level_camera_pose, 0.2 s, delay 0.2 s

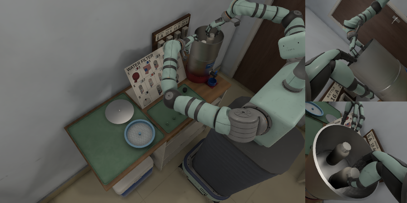R 372 749 994, 1 100 0, -100 1 4, 24, tips 11 21 104, 17 57 104, 3 58 105. L 236 741 884, 42 81 41, -58 59 -57, 81, tips 13 10 103, 17 -83 106, 4 -90 105. Base. Camera 1870, 0 83 55, 100 0 0
R593687498501600500400501504024t500500500i500500500m500500500 L559685471542581541442559443081t500500500i500500500m500500500 B500500500

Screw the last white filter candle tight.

R592688499501600500429501570009t503513497i500494499m500496499 L559686471541582540441557443069t500501500i501508501m500501500
